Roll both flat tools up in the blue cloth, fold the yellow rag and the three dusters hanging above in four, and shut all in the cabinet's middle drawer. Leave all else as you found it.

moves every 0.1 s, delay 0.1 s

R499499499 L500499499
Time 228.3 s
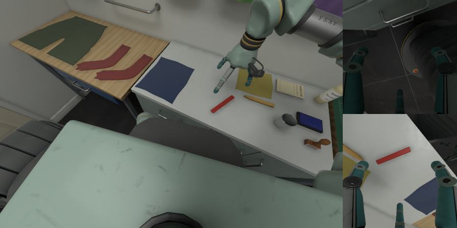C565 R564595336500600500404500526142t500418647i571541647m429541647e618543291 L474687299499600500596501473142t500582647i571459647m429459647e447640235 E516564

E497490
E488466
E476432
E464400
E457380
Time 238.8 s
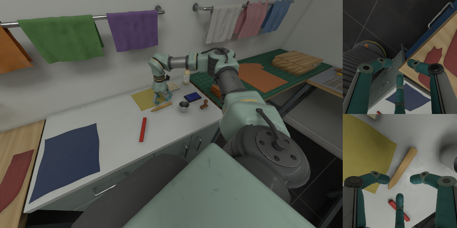C549 R485624386500600500551500414048t500468632i528516633m472516633e549552359 L351596195500600500401500486039t500527647i524486647m476486647e388560139 E460549

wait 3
R502498499 L502497499
L503496499
R502497499
hold
hold
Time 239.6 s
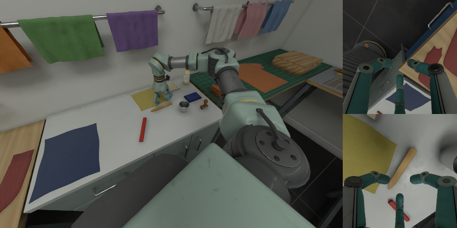C549 R485624386500600500551500414048t500468632i528516633m472516633e550552359 L352595195500600500401500486039t500527647i524486647m476486647e388560139 E460549

hold
R502501499
R502503499
R503507499
R503510499
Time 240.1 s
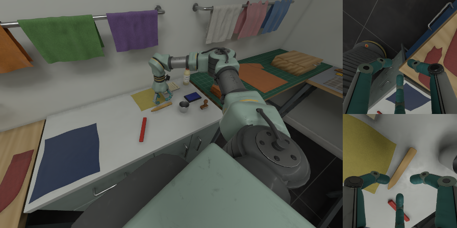C549 R486625386500600500551500414048t500468632i528516633m472516633e550553359 L352595195500600500401500486039t500527647i524486647m476486647e388560139 E460549

R504512499
R504513499
R503512499
R503512499
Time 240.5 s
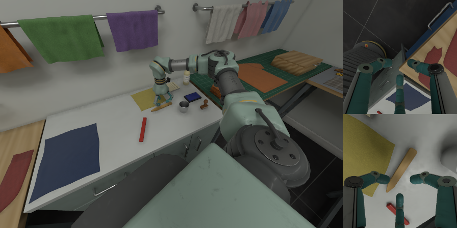C549 R486629386500600500552500414048t500468632i528516633m472516633e550555359 L352595195500600500401500486039t500527647i524486647m476486647e388560139 E460549

R502513499
R502513499
R502513499
R502513499
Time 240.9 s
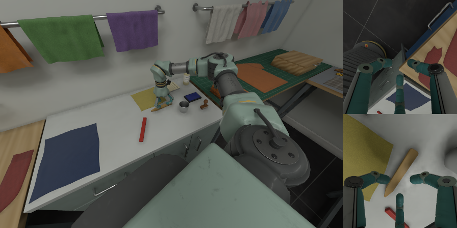C549 R487633386500600500551500414048t500468632i528516633m472516633e550557359 L352595195500600500401500486039t500527647i524486647m476486647e388560139 E460549

R501513499
R501512499
R501512499
R501511500
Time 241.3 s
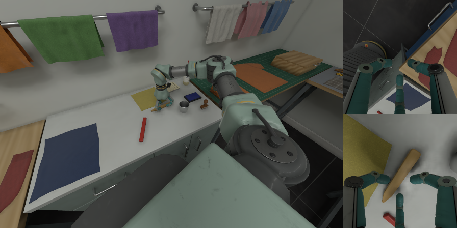C549 R487637385500600500551500414048t500468632i528516633m472516633e550559359 L352595195500600500401500486039t500527647i524486647m476486647e388560139 E460549

R501509500
R501506500
hold
R501502499
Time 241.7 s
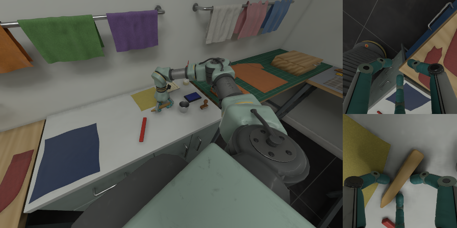C549 R487640386500600500551500414048t500468632i528516632m473516632e549561359 L352595195500600500401500486039t500527647i524486647m476486647e388560139 E460549

hold
hold
R501501500t500504500i496498500m504498500
hold
R501500500
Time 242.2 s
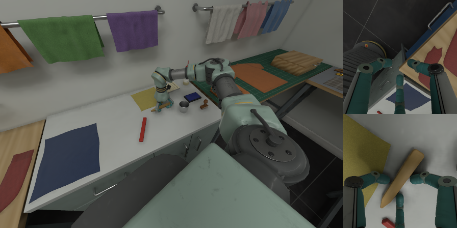C549 R487641386500600500551500414044t500470632i526515632m474515632e549561359 L352595195500600500401500486039t500527647i524486647m476486647e388560140 E460549

Rt500506501i496498501m503498501
R502499499m503498501
Ri496498501m504498501
Rt500498500i498499500m504497500
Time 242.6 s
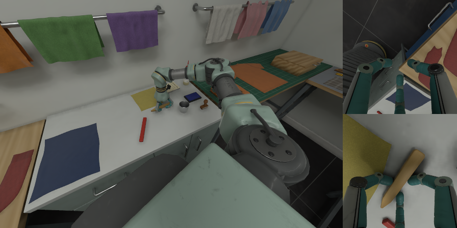C549 R487641386500600500551500414035t500475633i522513632m478513632e549561359 L352595195500600500401500486039t500527647i524486647m476486647e388560139 E460549

Rt500499499m501499499
Rt500502498i497498498m502498498
Rt500504498i497497498m502498498
Ri497497498m503498498
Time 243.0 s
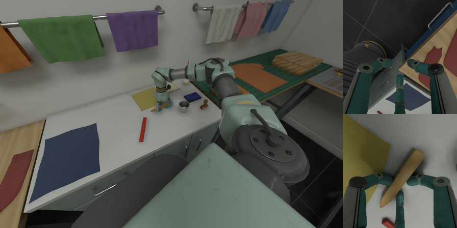C549 R487641386500600500551500414031t500475632i520512632m480512632e549561359 L352595195500600500401500486039t500527647i524486647m476486647e388560139 E460549

Rt500504499m503498499
hold
Rm501497499
Rt500503499i498497499
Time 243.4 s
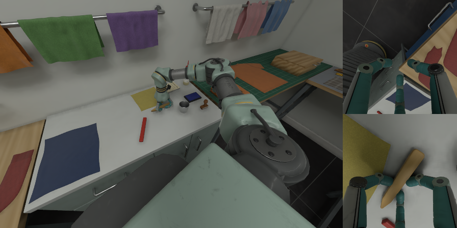C549 R487641386500600500551500414030t500476632i519511631m482512632e549561359 L352595195500600500401500486039t500527647i524486647m476486647e388560139 E460549

hold
hold
R501497500
R501495500
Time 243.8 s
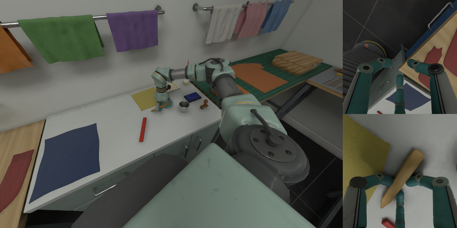C549 R487641386500600500551500414029t500476632i519511632m482511632e549561359 L352595195500600500401500486039t500527647i524486647m476486647e388560139 E460549

R501492500
R501489499
R501488499
R501487499
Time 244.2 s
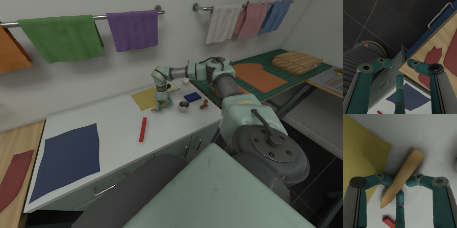C549 R487638385500600500551500414029t500476632i519511632m482511632e550560359 L352595195500600500401500486039t500527647i524486647m476486647e388560139 E460549

R501487500
R501488500i500497499m500496499
R501488499
R501488499
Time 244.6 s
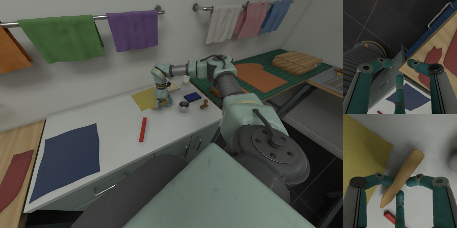C549 R487634386500600500551500414030t500475632i519511632m481511632e550558359 L352595195500600500401500486039t500527647i524486647m476486647e388560139 E460549

R501489500
R501491500
hold
hold
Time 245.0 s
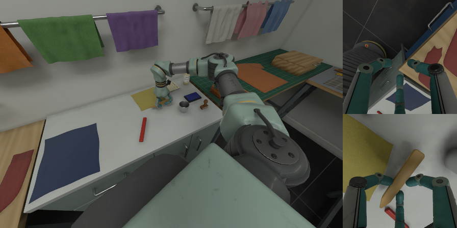C549 R487632386500600500552500414030t500475632i519511632m481511632e551557359 L352595195500600500401500486039t500527647i524486647m476486647e388560139 E460549

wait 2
R498496496
R495493492
R488487485500499500500
R483482479500498500500
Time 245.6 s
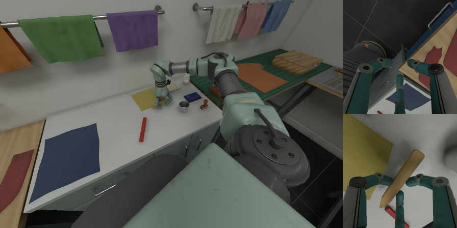C549 R486631384500600500551500414030t500475632i519511632m481511632e550556359 L352595195500600500401500486039t500527647i524486647m476486647e388560139 E460549

R477478472500497500500
R474476467500497500500
R472478464500497500500
R471481462
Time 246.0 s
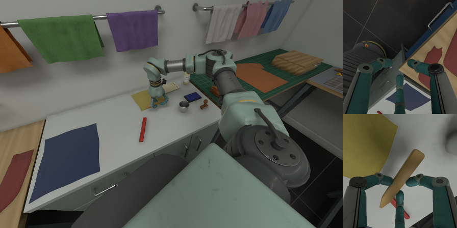C549 R478624376500600500554500416030t500475632i519511632m481511632e545552360 L352595195500600500401500486039t500527647i524486647m476486647e388560139 E460549

R471488461500497500500
R471493461
R472497460500497500500
R472498459
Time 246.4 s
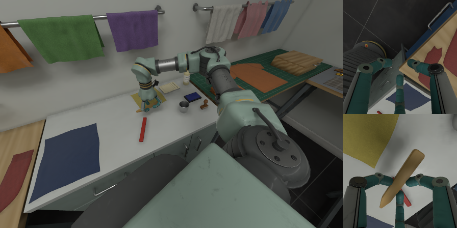C549 R468620363500600500556500417030t500475632i519511632m481511632e537551360 L352595195500600500401500486039t500527647i524486647m476486647e388560139 E460549

R473499459499498500500
R473499458499498501500
R473499458500498501500
R473499457500498501500
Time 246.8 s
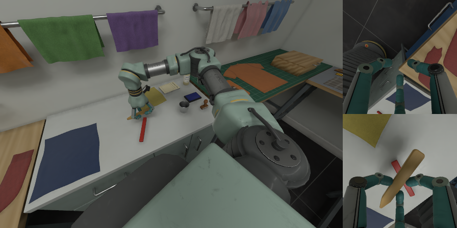C549 R459620350500600500558500419030t500475632i519511632m481511632e527552359 L352595195500600500401500486039t500527647i524486647m476486647e388560139 E460549

R473499457500498500500
R473499457500497500500
R473499456
R473499455500498500500
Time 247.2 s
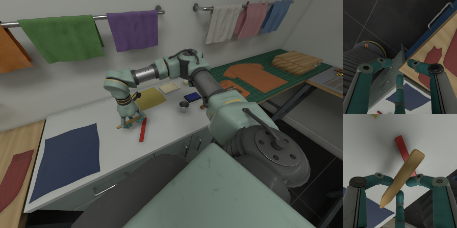C549 R450620336500600500560500420030t500475632i519511632m481511632e515553357 L352595195500600500401500486039t500527647i524486647m476486647e388560139 E460549

R474499454500498500500
R474499454
R475499455499498501500
R477499457499498501500
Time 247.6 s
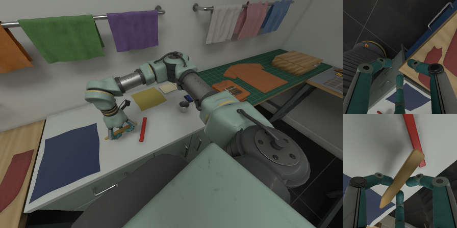C549 R441620322501600501562500422030t500475632i519511632m481511632e502554352 L352595195500600500401500486039t500527647i524486647m476486647e388560139 E460549

R480499461
R483499466500498500500
R487498474
R491498481
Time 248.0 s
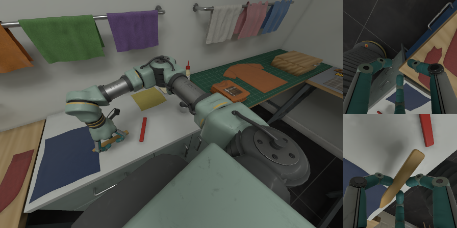C549 R434621309500600500564500423030t500475632i519511632m481511632e492555347 L352595195500600500401500486039t500527647i524486647m476486647e388560140 E460549

R495498489
hold
hold
hold
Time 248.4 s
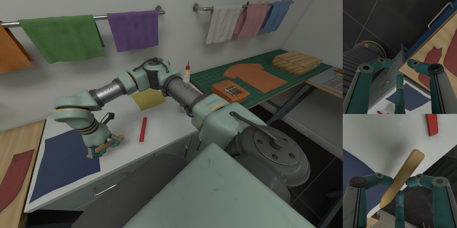C549 R432620306500600500564500423030t500475632i519511632m481511632e490555345 L352595195500600500401500486039t500527647i524486647m476486647e388560140 E460549

hold
B501505498
B502514493
B503525488
B505535484
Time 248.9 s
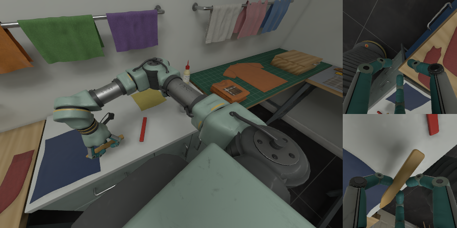C549 R431620305500600500563500423030t500475632i519511632m481511632e487555342 L350594195499600500401499487039t500527647i524486647m476486647e383560138 E460549

B506544481
B507551477
B508555475
B509558473
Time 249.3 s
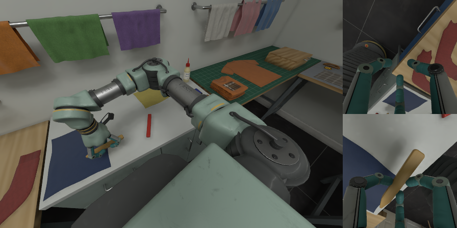C549 R430621304500600500563500422030t500475632i519511632m481511632e488555343 L348596194500600500401500487039t500527647i524486647m476486647e384560139 E460549

B509559473
Rt500504498m500497500 B509559472
B508557474
B507552476
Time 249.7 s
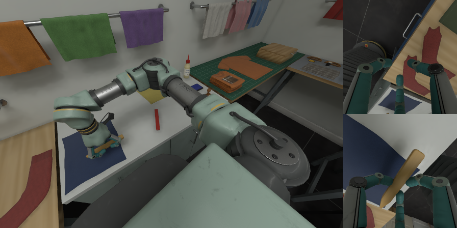C549 R427618304500600500562500422030t500475632i519511632m481511632e485553340 L344593195500600500401500489039t500527647i524486647m476486647e376558139 E460549

B507546479
B506538483
B504529487
R503499501 B502519491
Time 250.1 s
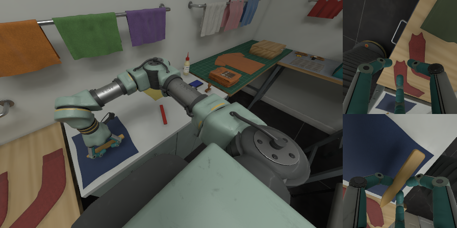C549 R431620302500600500564500423030t500475632i519511632m481511632e489554341 L350595192500600500401500487039t500527647i524486647m476486647e385559136 E460549

hold
hold
hold
hold
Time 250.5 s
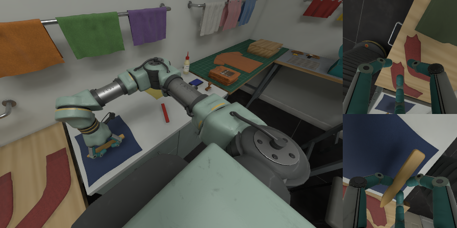C548 R432618305500600500565500424030t500475632i519511632m481511632e490552346 L353592194500600500401500485039t500527647i524486647m476486647e389557139 E460549

hold
hold
hold
hold
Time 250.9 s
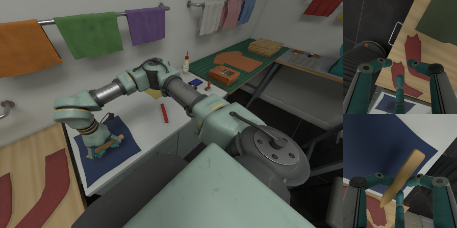C548 R435618304500600500564500423030t500475632i519511632m481511632e493552343 L355593193500600500401500486039t500527647i524486647m476486647e392557138 E460549

Ri500497500m501497499
hold
hold
hold
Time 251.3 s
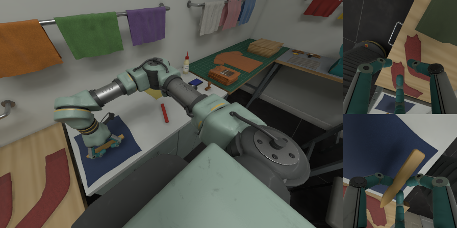C548 R436618304500600500564500423030t500475632i519511632m481511632e494552344 L356592194500600500401500486039t500527647i524486647m476486647e392557138 E460549

E501501
E516502
E544504
E579506
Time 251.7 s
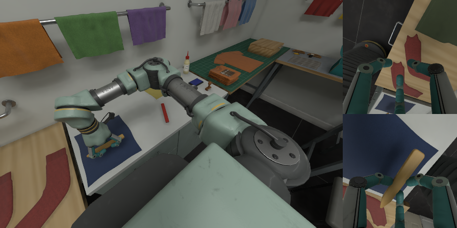C548 R436618304500600500564500423030t500475632i519511632m481511632e494552344 L356593194500600500401500487039t500527647i524486647m476486647e392557139 E462549

E607507
E620508
E613508
E589507
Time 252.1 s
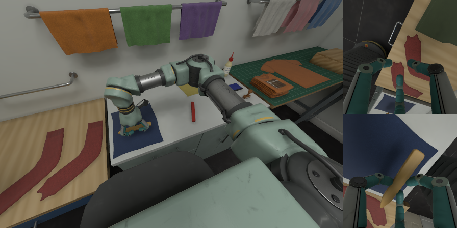C550 R457614321500600500536500407030t500475632i519511632m481511632e525548340 L346589242500600500402500519039t500527647i524486647m476486647e363553178 E486551

hold
hold
hold
hold
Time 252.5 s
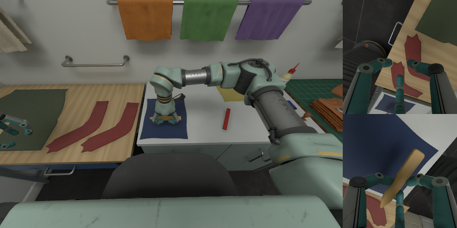C552 R491618334500600500501500400030t500475632i519511632m481511632e561552328 L360592298500600500414500552039t500527647i524486647m476486647e353557232 E500552

hold
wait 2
R501501499
R500503500
R500507500
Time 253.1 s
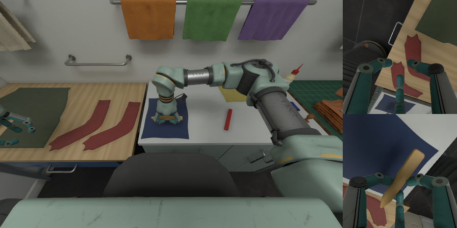C552 R493618334500600500500500400030t500475632i519511632m481511632e563552327 L361592301500600500415500553039t500527647i524486647m476486647e353557235 E500552

R499510501
R499513501
R499514501
R499515501
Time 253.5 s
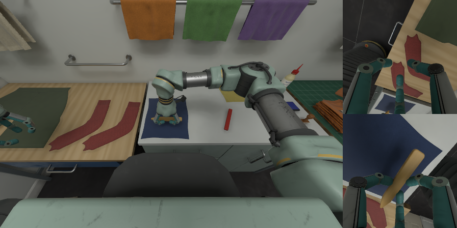C552 R492622334500600500500500400030t500475632i519511632m481511632e562555327 L361592301500600500415500553039t500527647i524486647m476486647e353557235 E500552

R499514501
R499514501
R499514500
R500514500
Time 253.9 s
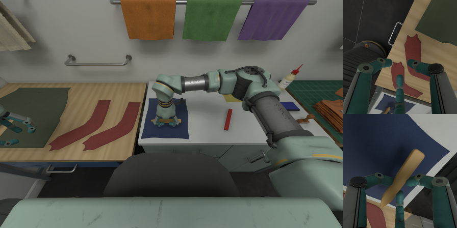C552 R492627335500600500500500400030t500475632i519511632m481511632e561558326 L361592301500600500415500553039t500527647i524486647m476486647e353557235 E500552

R500514500
R501514500
R501515499
R501514499
